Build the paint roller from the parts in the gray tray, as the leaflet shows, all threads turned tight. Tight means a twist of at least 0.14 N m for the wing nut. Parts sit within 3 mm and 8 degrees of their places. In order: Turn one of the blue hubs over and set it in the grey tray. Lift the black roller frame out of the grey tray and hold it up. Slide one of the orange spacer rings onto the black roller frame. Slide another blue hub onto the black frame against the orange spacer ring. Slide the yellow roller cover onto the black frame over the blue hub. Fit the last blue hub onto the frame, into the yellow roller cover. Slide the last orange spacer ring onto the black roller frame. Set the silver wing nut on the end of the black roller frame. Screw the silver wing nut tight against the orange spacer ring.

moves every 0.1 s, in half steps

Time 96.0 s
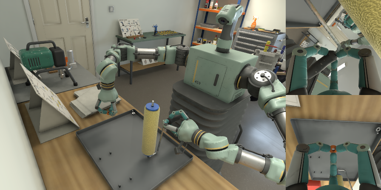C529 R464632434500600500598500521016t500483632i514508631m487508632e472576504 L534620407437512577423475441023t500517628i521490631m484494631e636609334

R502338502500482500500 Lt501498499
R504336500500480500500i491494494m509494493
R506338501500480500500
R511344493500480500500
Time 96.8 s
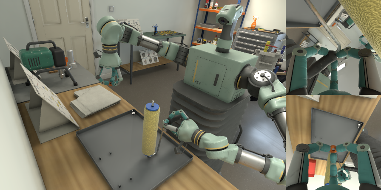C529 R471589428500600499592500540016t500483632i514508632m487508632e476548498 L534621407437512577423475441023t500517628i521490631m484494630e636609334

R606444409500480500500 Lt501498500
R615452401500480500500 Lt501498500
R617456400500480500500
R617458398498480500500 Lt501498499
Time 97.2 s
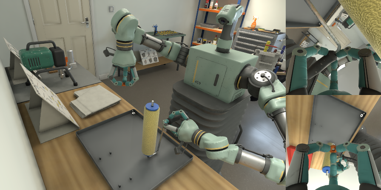C529 R487582413500600500587500549016t500483632i514508632m487508632e481541483 L534620407437512577423475441023t500517629i521490631m484494631e636609334

R617460398498480500500e554478382 Lt501498499
R617468400498482500500 Lt501498499
R615480403498482500500 Lt501498499
R602492414500484498500 Lt501498499
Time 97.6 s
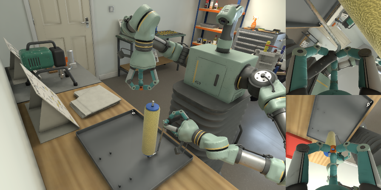C529 R505578397500600499582501558016t500483632i514508632m487508632e490538466 L534620407437512577423475441023t500517628i521490631m484494630e636609334

R582500431498486498500
R554504454
R530504476i492493494m509493493
hold
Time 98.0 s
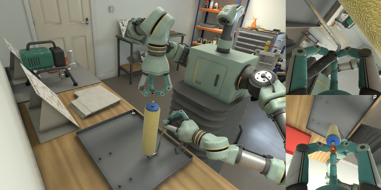C529 R513578389500600499579500562016t500483632i514508631m487507632e496538456 L534620407437512577423475441023t500517628i521490631m484494630e636609334

hold
hold
hold
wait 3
R499498506
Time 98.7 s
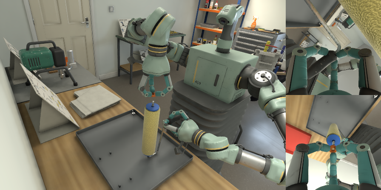C529 R514579388501600499579500562016t500483632i514507632m487507632e496538455 L534620407437512577423475441023t500517628i521490631m484494630e636609334

hold
hold
hold
R504506504502500504500
R506516504501500506500
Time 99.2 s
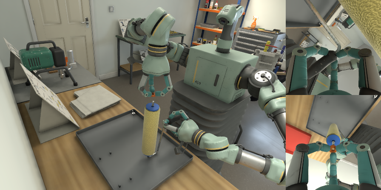C529 R514579389500600499579500562016t500483632i514507631m487507632e496538455 L534620407437512577423475441023t500517628i521490631m484494630e636609334

R506526504
R506530504 Lt501498500
R504530504500500504500 Lt501498500
R502528504500500502500
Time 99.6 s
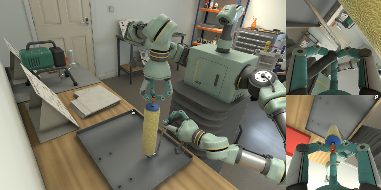C529 R514583389498600499579502562016t500483632i514507632m487507632e495540455 L534620407437512577423475441023t500517629i521490631m484494630e636609334

R502526504 Lt501498499
R500526504 Lt501498499
R500526504 Lt501498499
R500522504 Lt501498499
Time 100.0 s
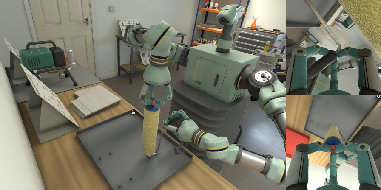C529 R514588389497600499579503562016t500483632i514507631m487507632e494543454 L534620407437512577423475441023t500517628i521490631m484494630e636609334

Lt501498499
Lt501498499
Rt500508495i492493494m508493493 Lt501498499
Lt501498499
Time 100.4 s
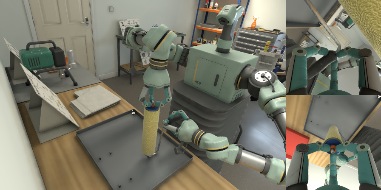C529 R514589389497600499579503562016t500483632i514507631m487507632e493544454 L534620407437512577423475441023t500517628i521490631m484494630e636609334

hold
hold
Rt500504497i496497497m504496497
Rt500500499i499500500m501500500
Rt500498500i501501500m499501500
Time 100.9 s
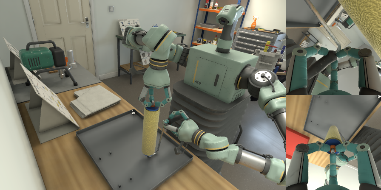C529 R514589389497600499579503562016t500482632i514507632m487507632e493544454 L534620407437512577423475441023t500517628i521490631m484494630e636609334

Rt500497500i503502500m497502500
Rt500496500i504502500m496502500
Rt500496500i505503500m495503500
Rt500498501i503502501m496503501
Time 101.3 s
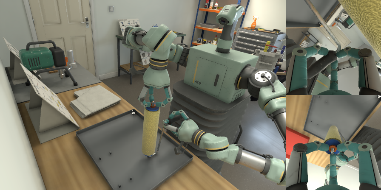C529 R514589389497600499579503562024t500478632i518509632m483509632e493544454 L534620407437512577423475441023t500517628i521490631m484494630e636609334

Rt500499501i502502501
hold
hold
R502492504
R501480506
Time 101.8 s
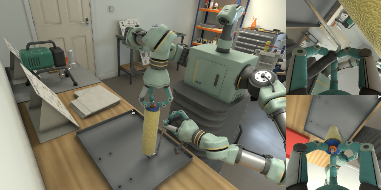C529 R514589389497600500579503562029t500477633i519511632m481511632e493544454 L534620407437512577423475441023t500517628i521490631m484494630e636609334

R496464518500494500500
R491452539500484500500
R482452571500470500500t500497500i503502500m497502500
R475464606502454498500
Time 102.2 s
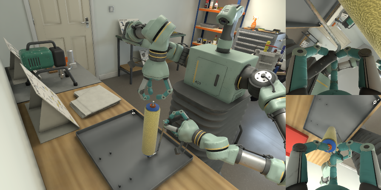C529 R513583394497600499573503569032t500476633i521512632m479512632e493540458 L535620407437512577423475441023t500517628i521490631m484494630e636609334

R469480634502442498500e442496613
R463498649502434498500
R463510655502430498500
R462516657502430498500
